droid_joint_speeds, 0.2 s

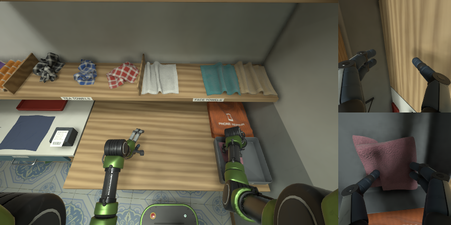R joints 16 9 68 -38 -71 -94, 485 -399 42, 0 5 -100, 2 100 5, 65, tips 0 -42 146, 12 40 147, -12 41 147. L joints -1 -16 116 5 -86 -19, 487 167 211, 76 -29 -58, -54 21 -81, 79, tips 0 48 145, 12 -48 147, -12 -48 147. Torso joints 806. Base. Head 0 54. Camera 105 -1 1002, 58 0 -81, 0 -100 0

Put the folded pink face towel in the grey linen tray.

[0.00, 0.01, -0.07, -0.01, 0.05, 0.03, 0.47, 0.000, 0.000, 0.000, 0.000, 0.000, 0.000, 0.000, 0.000, 0.000, 0.00, 0.00, 0.00, 0.00, 0.00, 0.00, 0.37, 0.000, 0.000, 0.000, 0.000, 0.000, 0.000, 0.000, 0.000, 0.000, 0.000, 0.000, 0.000, 0.00, 0.00, 0.00]
